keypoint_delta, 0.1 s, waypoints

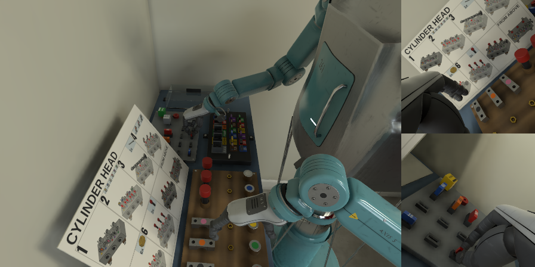R -37 621 746, -9 100 1, -98 -9 18, 0, tips 15 40 124, 16 55 125, 6 44 69. L 90 500 266, 3 100 0, 100 -3 -8, 96, tips 15 12 123, 21 -106 124, 4 -106 125. Base. Camera 647, 0 64 77, 100 0 0

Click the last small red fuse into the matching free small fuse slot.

R500494499500500502500500502t501509497i501492497m500500498 L501500500497501500497499500 B500499500
